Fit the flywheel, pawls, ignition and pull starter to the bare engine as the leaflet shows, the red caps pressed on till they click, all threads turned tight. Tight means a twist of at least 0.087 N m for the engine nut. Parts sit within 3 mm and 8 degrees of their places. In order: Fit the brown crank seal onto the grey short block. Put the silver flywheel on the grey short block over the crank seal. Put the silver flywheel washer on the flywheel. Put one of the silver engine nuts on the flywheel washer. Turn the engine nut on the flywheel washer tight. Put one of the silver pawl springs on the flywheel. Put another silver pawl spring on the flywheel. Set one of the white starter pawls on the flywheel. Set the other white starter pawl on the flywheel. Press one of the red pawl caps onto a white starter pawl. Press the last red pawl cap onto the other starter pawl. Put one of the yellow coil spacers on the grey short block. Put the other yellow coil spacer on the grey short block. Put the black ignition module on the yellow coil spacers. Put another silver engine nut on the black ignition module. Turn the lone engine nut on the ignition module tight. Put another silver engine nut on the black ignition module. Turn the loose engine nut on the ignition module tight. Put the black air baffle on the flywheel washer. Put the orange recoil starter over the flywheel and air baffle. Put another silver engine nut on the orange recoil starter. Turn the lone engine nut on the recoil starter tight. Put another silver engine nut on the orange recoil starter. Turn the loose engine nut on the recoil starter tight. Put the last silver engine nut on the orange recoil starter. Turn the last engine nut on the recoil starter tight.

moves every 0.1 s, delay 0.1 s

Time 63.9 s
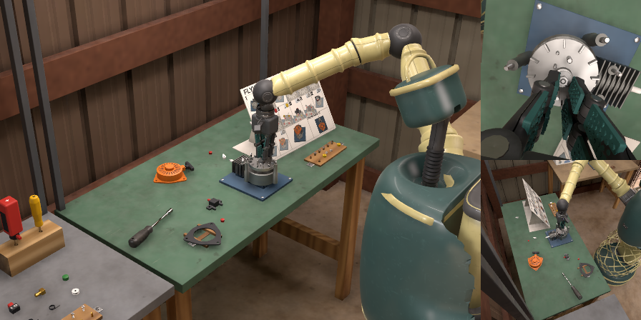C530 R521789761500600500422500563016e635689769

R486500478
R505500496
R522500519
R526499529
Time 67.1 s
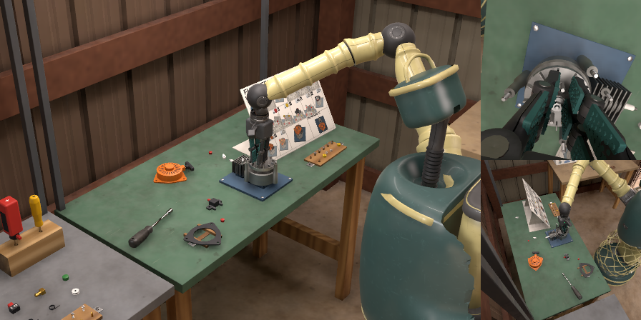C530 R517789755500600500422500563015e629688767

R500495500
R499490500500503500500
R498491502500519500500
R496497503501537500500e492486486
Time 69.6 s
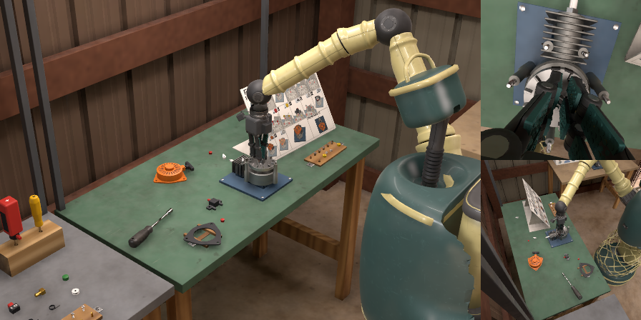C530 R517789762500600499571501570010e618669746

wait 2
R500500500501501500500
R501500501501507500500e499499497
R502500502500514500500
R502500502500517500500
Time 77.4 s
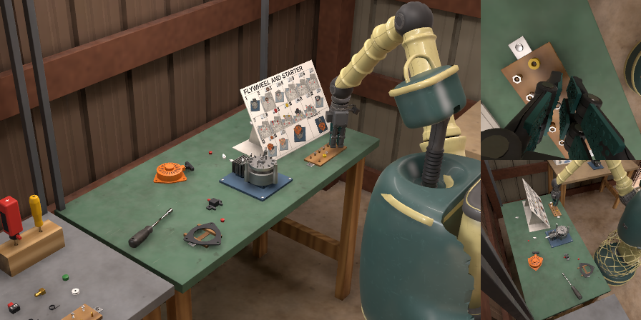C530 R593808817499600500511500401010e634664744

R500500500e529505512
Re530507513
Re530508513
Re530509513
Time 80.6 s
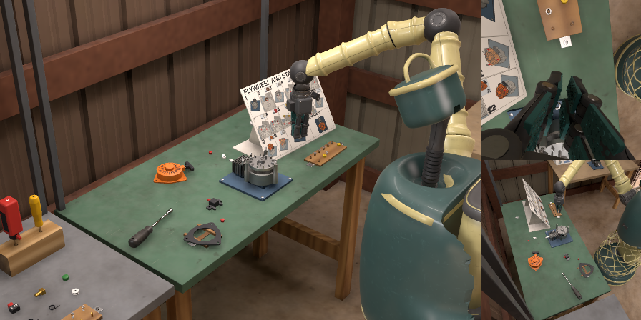C530 R552780784500600500538500407010e658672757

R456496466499494501500e462496493
R463504472500495501500e466500495
R472511479500496501500e472503498
R485516488e482505501
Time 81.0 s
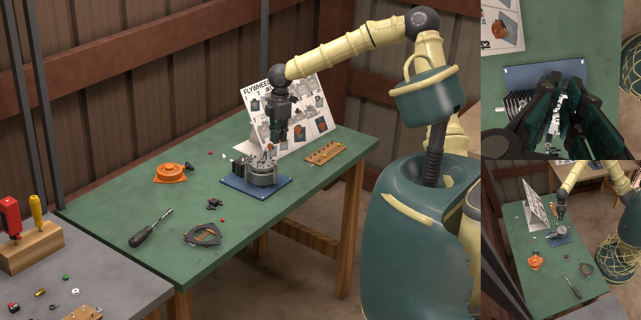C530 R533779769500600500547500412010e641670754

R496517497e491505504
R501511500
hold
hold
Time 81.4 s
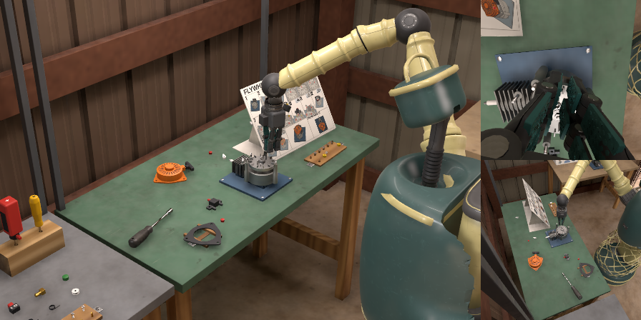C530 R529785766499600500549500413010e636672754

hold
R499500500
R498501499500500499500
R497501497
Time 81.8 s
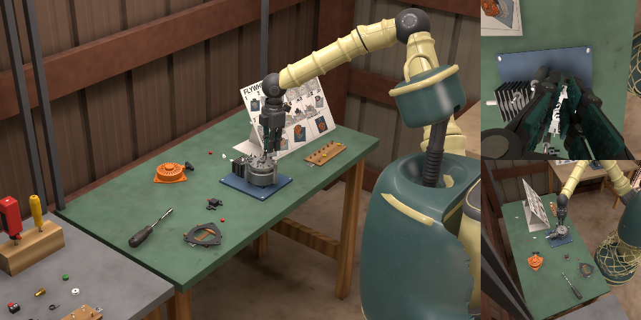C530 R529785766499600500549500413010e636672754

R496502496
R497502497
R499503499
R500503500
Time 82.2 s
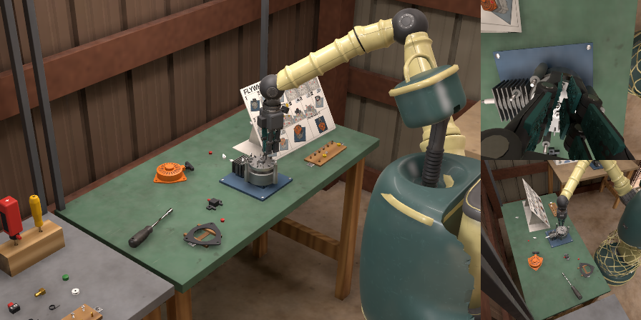C530 R528786765500600500549500413010e633672754

R500503500
R500502500
R500502500
R500503499
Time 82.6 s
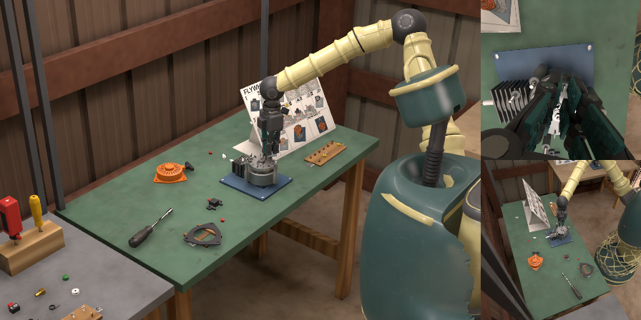C530 R528787765500600500549500413010e633672754

R500503499
R500502500
R500502500
hold
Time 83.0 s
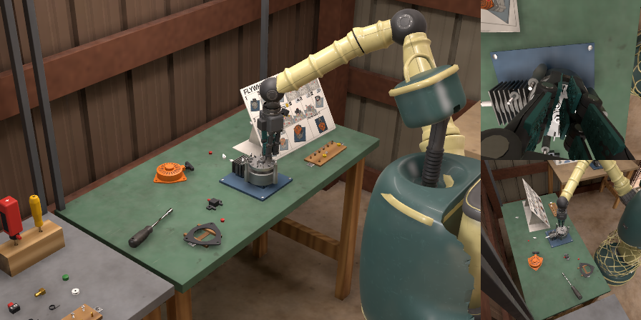C530 R528788765500600500549500413010e632672754

hold
hold
R500500500500500499510
R500500500500500499505
hold
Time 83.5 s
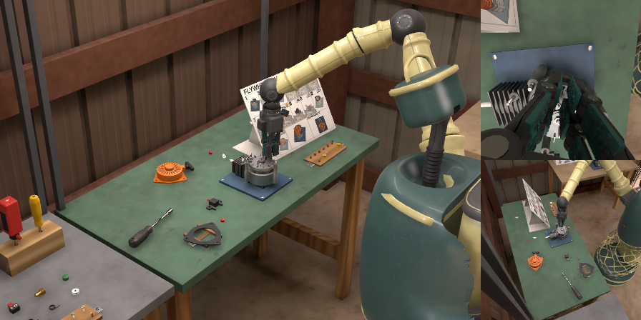C530 R528789765500600500549500413012e632672754

R500500499
hold
hold
R501495500e505501502
R504487500
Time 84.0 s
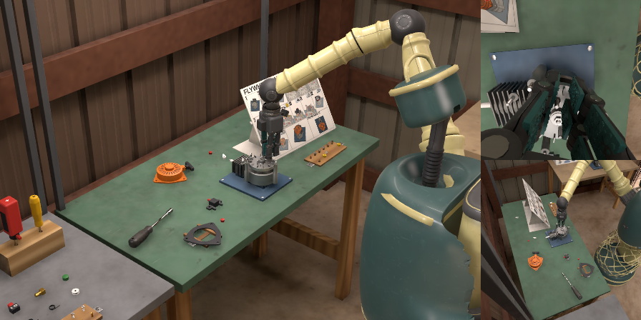C530 R528789765501600500549499413015e632672754

R515483502
R532485505500501500500e536493500
R547490511500502500504e548495503
R555496517500502500500e554498504
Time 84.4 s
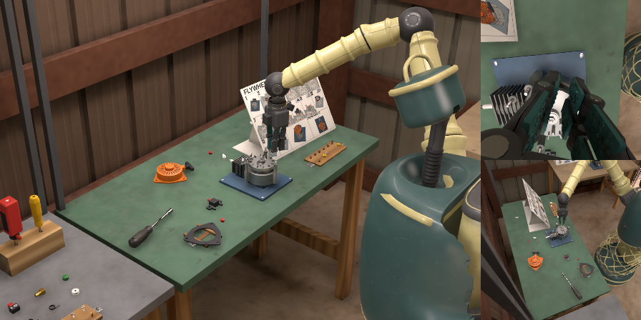C530 R535783766501600500548500412015e641670754

R556501521500503500500e553503505
R554505525500503500500e551507505
R552508530500503499500e547511506
R549511534500503499500e542514507
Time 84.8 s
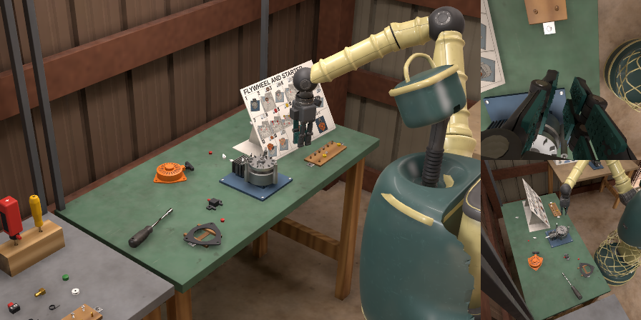C530 R559783776499600500545500411019e665671756

R545513538500503499500e536515508
R540515542500503499500e530517509
R535519545500503499500e522519511
R530523547501503499500e515520513
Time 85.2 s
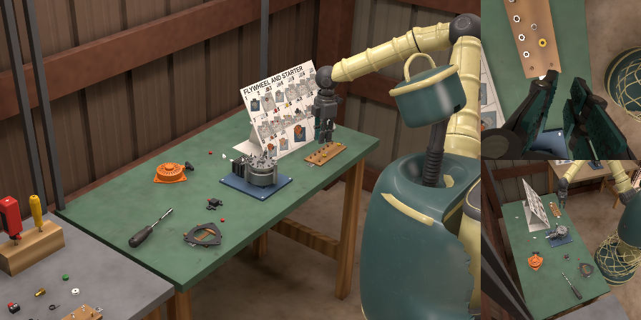C530 R579789793499600499541500409019e683679760

R523526544501503499500e506520515
R514530536e498519515
R507529525501501499500e493515513
R503524512e493509509
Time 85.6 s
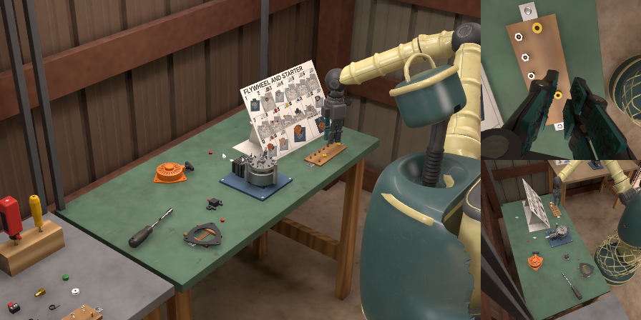C530 R589800811500600499537499407019e687688767

R501516503
hold
hold
hold
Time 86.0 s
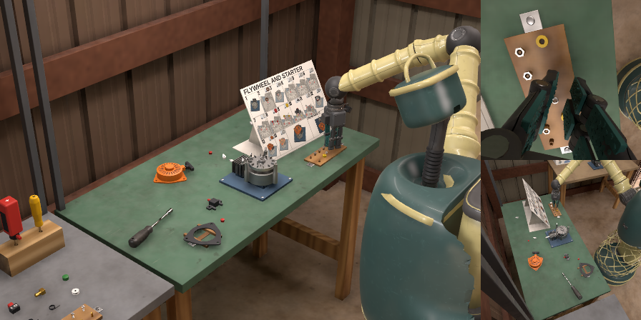C530 R590808814501600499537499407019e684691769

hold
R499500499500493500500
R499499499500485500500
R500499499500477500500e511512505
